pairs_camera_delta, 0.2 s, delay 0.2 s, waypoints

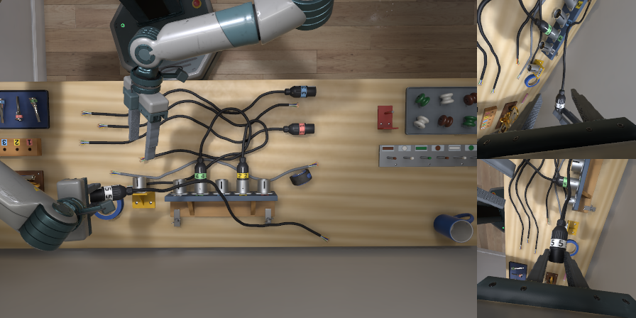R -374 95 812, -14 -10 99, 4 99 10, 37. L -251 -36 803, -25 76 60, 64 60 -49, 75. Base. Camera 1132, 0 5 -100

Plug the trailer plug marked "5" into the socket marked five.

R: position x=-10 y=-48 z=-25 rotation rx=+3.5 ry=-3.5 rz=-1.2 grip=-37 | L: position x=-53 y=+10 z=-22 rotation rx=-11.2 ry=-0.2 rz=+13.8 | base forward=+0 left=+0 turn_left=+0.0
